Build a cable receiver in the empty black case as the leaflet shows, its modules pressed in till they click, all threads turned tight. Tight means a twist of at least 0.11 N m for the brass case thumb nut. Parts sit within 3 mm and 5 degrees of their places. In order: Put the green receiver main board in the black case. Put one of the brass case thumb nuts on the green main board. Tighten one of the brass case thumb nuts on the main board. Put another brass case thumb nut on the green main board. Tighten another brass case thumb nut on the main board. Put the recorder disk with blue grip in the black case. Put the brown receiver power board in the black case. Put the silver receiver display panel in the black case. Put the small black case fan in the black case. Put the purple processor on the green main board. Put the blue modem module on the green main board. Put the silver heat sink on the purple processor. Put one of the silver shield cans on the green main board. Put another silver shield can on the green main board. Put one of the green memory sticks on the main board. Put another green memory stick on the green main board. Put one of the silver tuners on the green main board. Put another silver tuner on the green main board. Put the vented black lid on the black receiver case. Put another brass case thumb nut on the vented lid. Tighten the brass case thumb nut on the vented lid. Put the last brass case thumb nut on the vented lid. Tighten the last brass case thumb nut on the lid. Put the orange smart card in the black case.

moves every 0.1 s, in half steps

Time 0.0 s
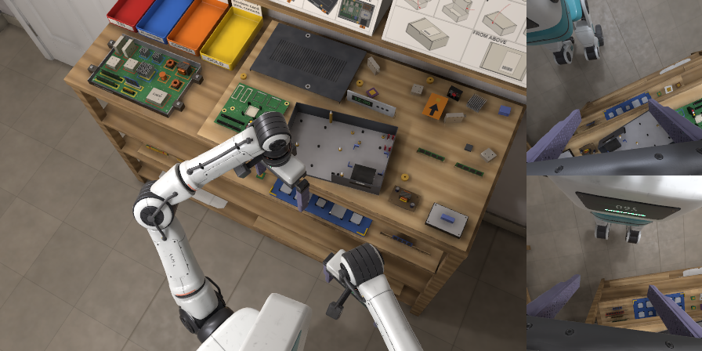C563 R522795320500600500430500572128e550745252 L484786385500600500430500571128e420750362

hold
R500496500 L500496500
R500488500e500488500 L500488500e500488500
R500476500e500472500 L500476500e498474501
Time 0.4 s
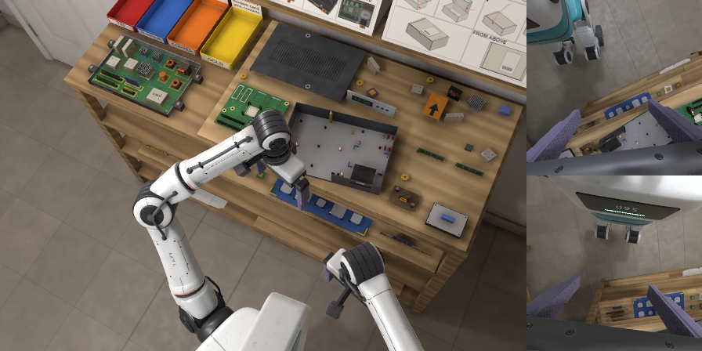C563 R522793320500600500430500572128e550744252 L484784385500600500430500571128e420749362

R500464500e500462500 L500464500e500462500
R500454500e500460500 L500454500e502458499
R500448500e498458501 L500448500e506456498
R500454500e498460501 L500454500e502458499
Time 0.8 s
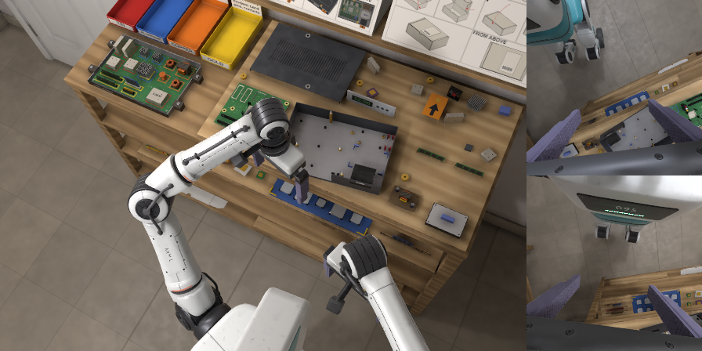C563 R522782320500600500430500572128e549735252 L484773385500600500430500571128e420740362

R500460500e500460500 L500460500e500460500
R500462500e500460500 L500462500e500460500
R500462500e500460500 L500462500e500460500
R500460500e500460500 L500460500e500460500
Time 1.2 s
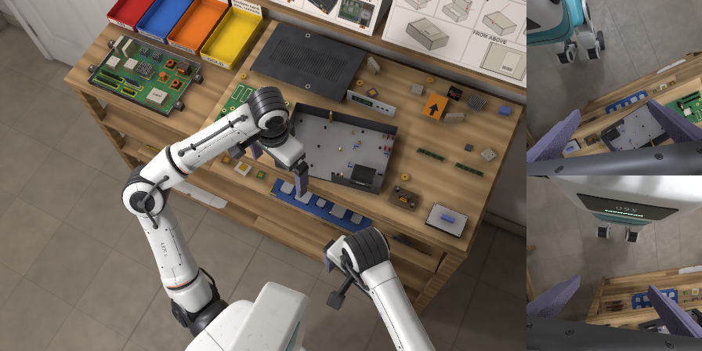C563 R522773320500600500430500572128e549726252 L484764385500600500430500571128e421731362

R500460500e500460500 L500460500e500460500
R500460500e500460500 L500460500e500460500
R500462500e502460499 L500462500e498460501
R500460500e500460500 L500460500e500460500
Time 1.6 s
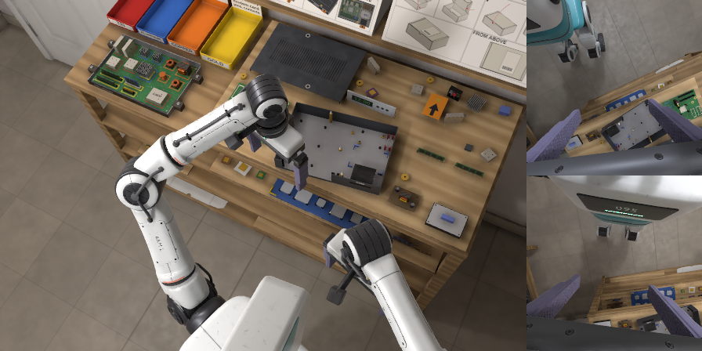C563 R522764320500600500430500572128e549717252 L484755385500600500430500571128e420721362

R500462500e500460500 L500460500e500460500
R500462500e500460500 L500462500e500460500
R500464500e502460499 L500464500e498462501
R500470500e504462498 L500472500e494464502
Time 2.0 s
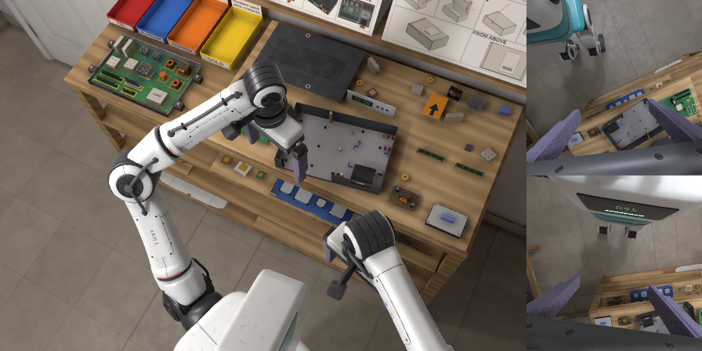C563 R522756320500600500430500572128e549708252 L484747385500600500430500571128e420713362

R500482500e504474498 L500484500e494476502
hold
hold
hold
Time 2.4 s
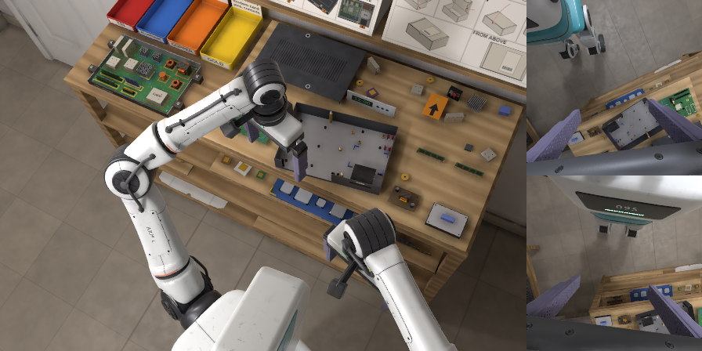C563 R522755320500600500430500572128e550704252 L484746385500600500430500571128e420710362

hold
hold
B500500501
B501500506
B502500514
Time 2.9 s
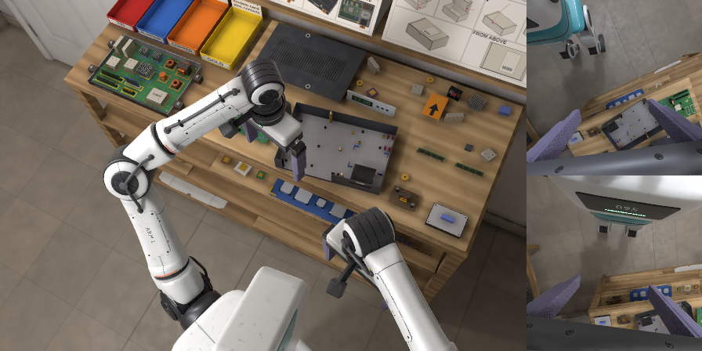C563 R522755321500600500429500571128e550705253 L483746385500600500429500571128e419710362

B503500523
B503500531
R498500501 L498500501 B504500538
R498500501 B505500545
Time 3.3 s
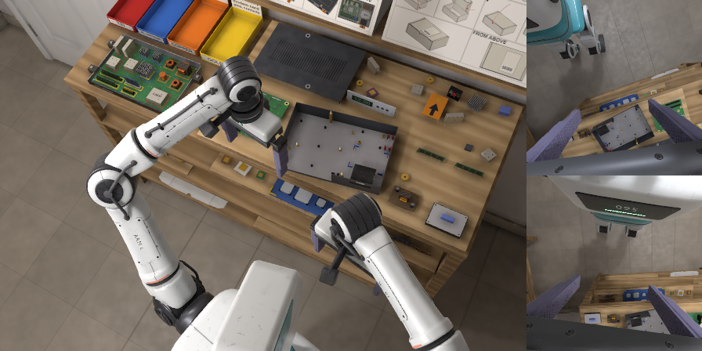C563 R517755327500600500422500563128e552704262 L472746387500600500422500563128e412710358

B506500552
L498500501 B507501558
B508501563
B508500568
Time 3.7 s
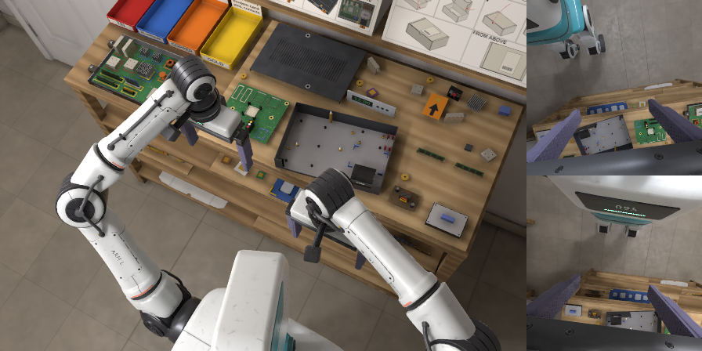C563 R507755338500600500412500548128e553705279 L451746389500600500412500547128e398710349

B509500572
B509501575
B509501578
B509501579
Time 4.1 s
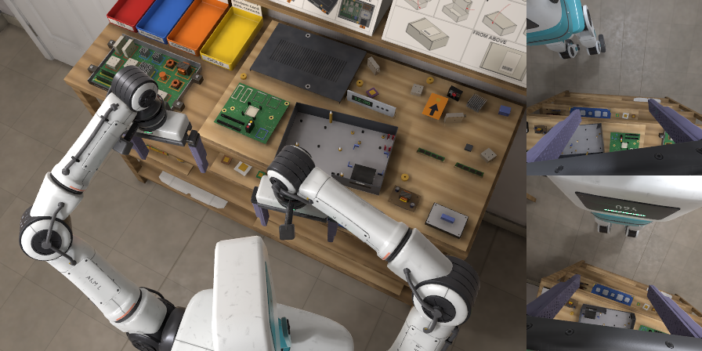C563 R492755349500600500403500525128e551705302 L425746385500600500403500525128e384710334

R498500500 B510501580
L500498500 B510500580
B509500579
B509501577
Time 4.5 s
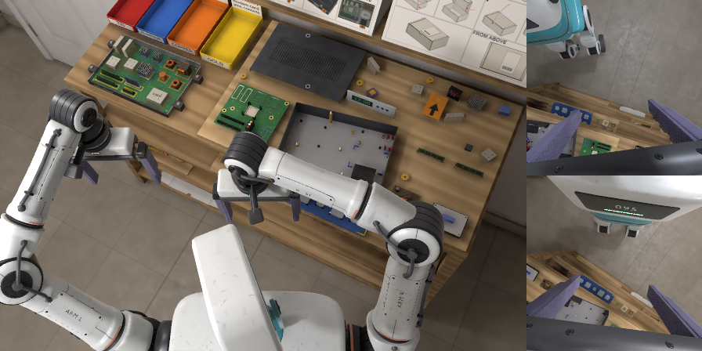C563 R473755356500600500400500501128e542705325 L401746374500600500400500500128e372710315

B509501575
B508501571
B508500566
B507500562
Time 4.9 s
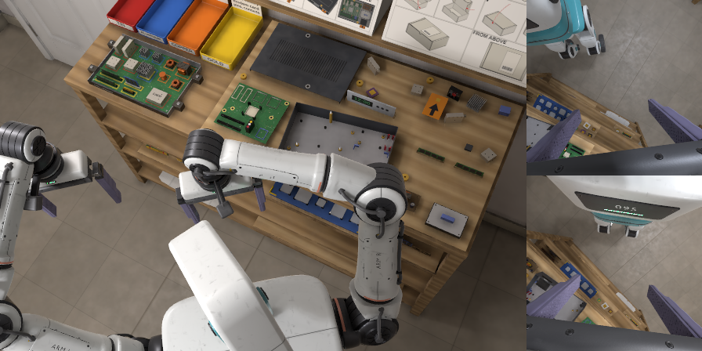C563 R456755358500600500402500479128e530705343 L381746360500600500402500479128e367710295

B507500556
B506501550
B505501543
R503500500 L502500501 B504500536
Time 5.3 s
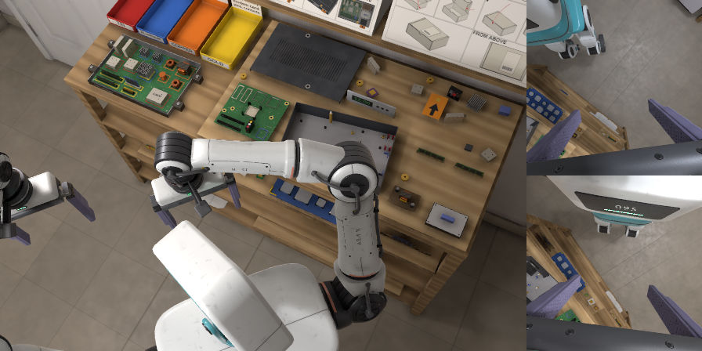C563 R444755357500600500406500465128e519705354 L370746348500600500407500464128e365710281

B503500528
B502500520
B502500512
L500500500
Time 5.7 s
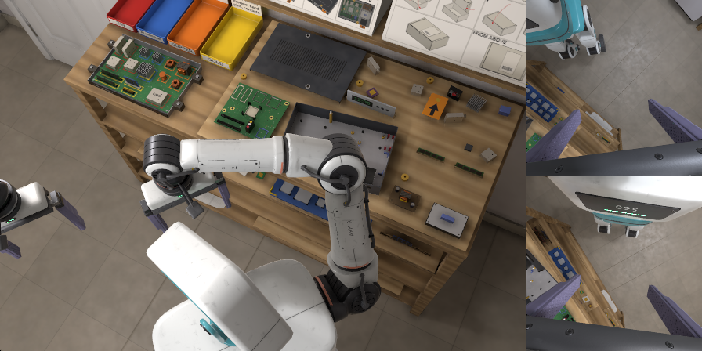C563 R441755357500600500408500460128e514705359 L367746343500600500409500459128e366710275

L501500501
hold
hold
hold
hold
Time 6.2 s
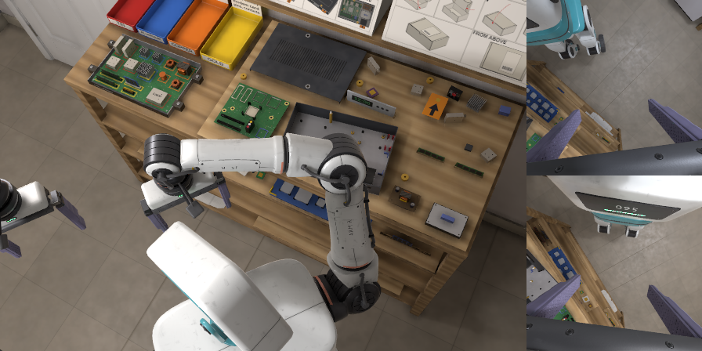C563 R441755357500600500408500460128e514705359 L367746344500600500409500460128e366710275

hold
B501500499
B507500492
B517500480
L500502506 B528499466
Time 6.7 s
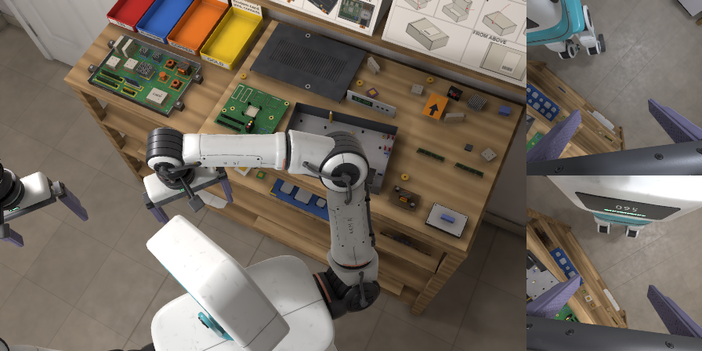C563 R442755362500600500407500464128e515704360 L367745352500600501407500463128e364710282

B538498453
L502502507 B547498443
R503500503 B554497436
B558496431
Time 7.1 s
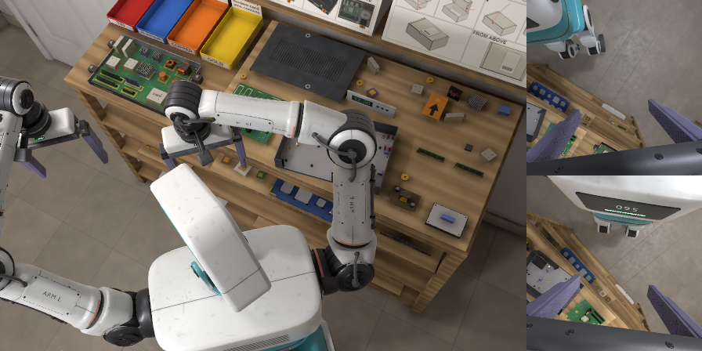C563 R449755387500600500402500481128e520705371 L374746391500600500402500481128e358709319

B560496428
B559496428
B557496430
B553497435
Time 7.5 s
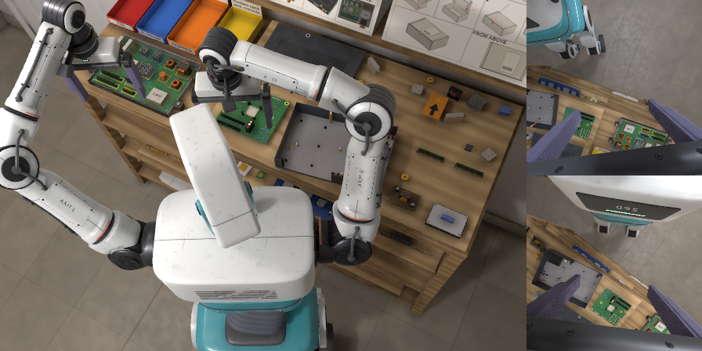C563 R464755415500600500400500503128e530705383 L392746435500600500400500503128e360709369

B547497443
B539498453
B529499465
B518500477
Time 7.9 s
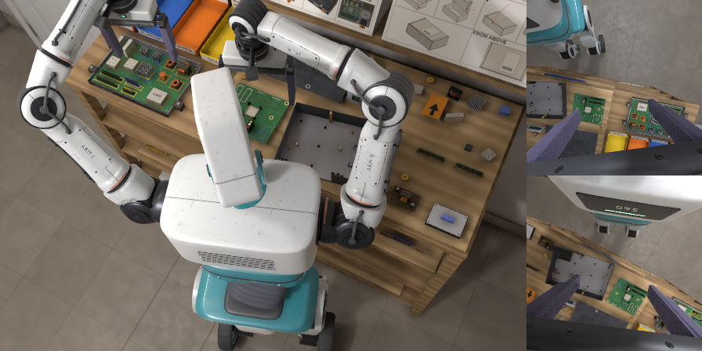C563 R476755430500600500401500517128e538705390 L408746460500600500401500516128e368709401

L495498495 B507500490
R497500497
hold
hold
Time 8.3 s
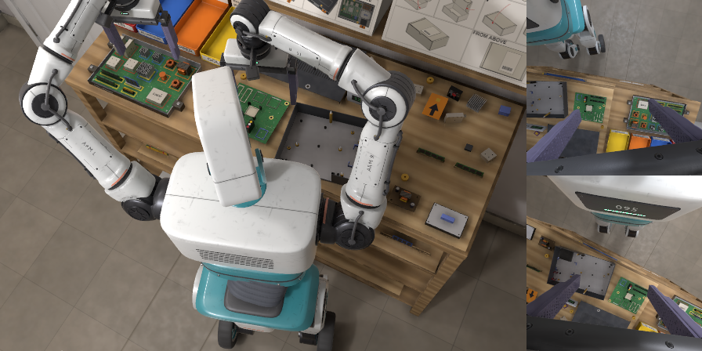C563 R477755430500600500402500518128e538705391 L408745460500600500402500517128e369709404

hold
hold
hold
R500500500500546500460
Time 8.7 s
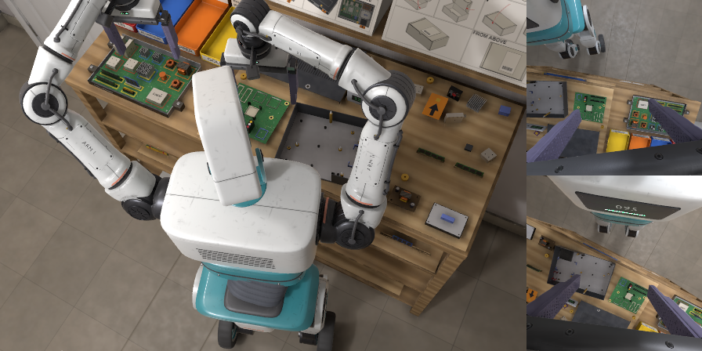C563 R477755430500600500403500523128e538705391 L408746460500600500402500517128e369710404

R500500500500592500460e483482467
R500500500500608500460e486484472
R500500500500608500460e496496491
R500500500500608500460e498500498
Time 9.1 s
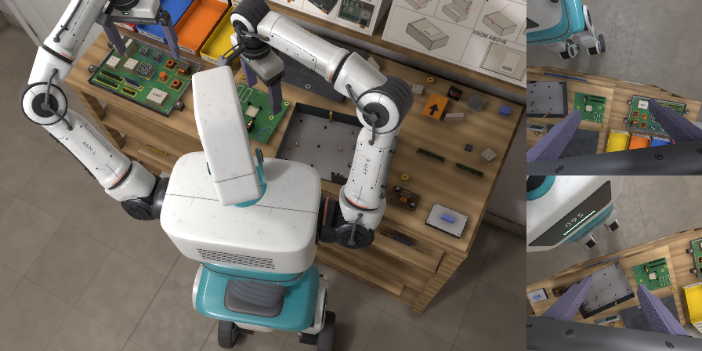C563 R477755430500600500450500587088e536702386 L408746460500600500402500517128e369709404

R504502501500602500460e504500501
R517510498500568500460e522504503
R534522493500534500460e543508500
R559536491500526500479e568518497
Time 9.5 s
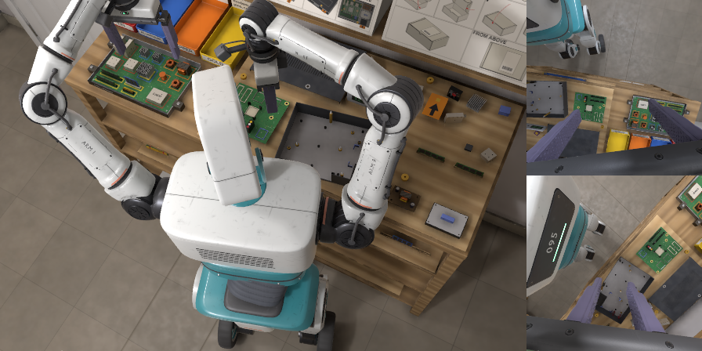C563 R482759429500600500494500600048e541703386 L408746460500600500402500517128e369709404

R579546487500530500500e583522488
R587552485500534500500e589530485
R587552485500534500500e588536483
R587554487500534500500e586544484
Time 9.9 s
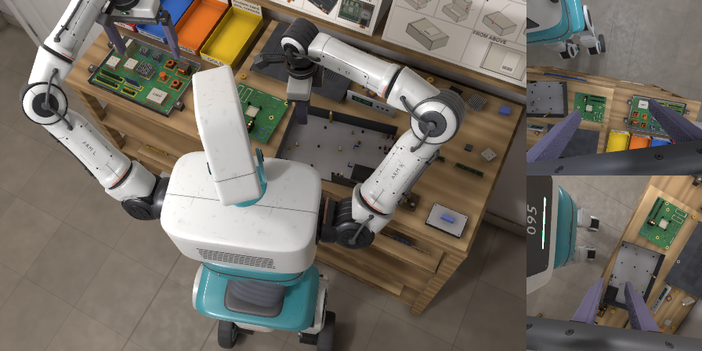C563 R501770426499600500520500598040e560709383 L408746460500600500402500517128e369710404

R587554487500536500500e579544477
R587552485498536498500e575550476
R587552485498534498500e573558476
R587554487500534500500e567558466
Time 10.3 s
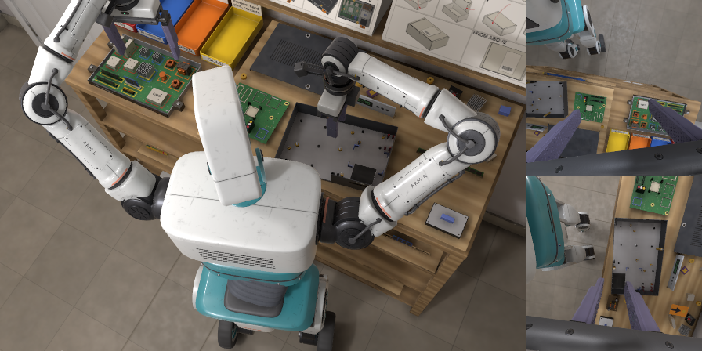C563 R521782423499600500546500589040e578721378 L408746460500600500402500517128e369710404

R587554485500534500500e561558458
R587552485498534498500e559572464
R587552485498536498500
R587552487500536498500
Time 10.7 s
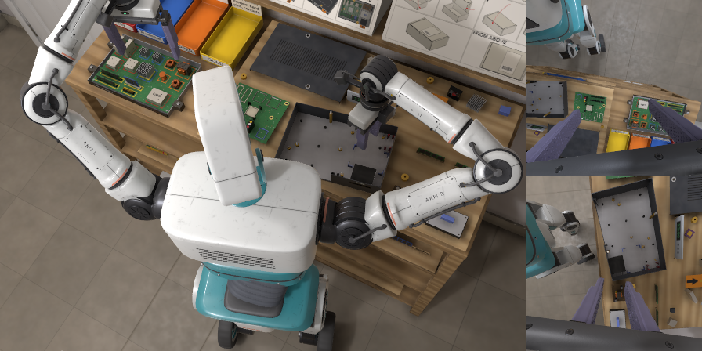C563 R541795420499600500569501573040e592738368 L408746461500600500402500517128e369710404

R587552487500534498500
R587554485500534498500
R587554485498536498500
R587552487498536498500
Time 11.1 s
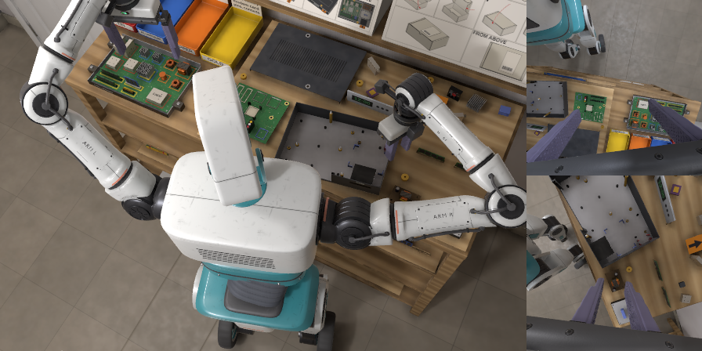C563 R560807416499600500586501551040e600756357 L408746460500600500402500517128e369710404

R587552487500534498500
R589552487500534498500
R589554487498534498500
R587552487498534498500
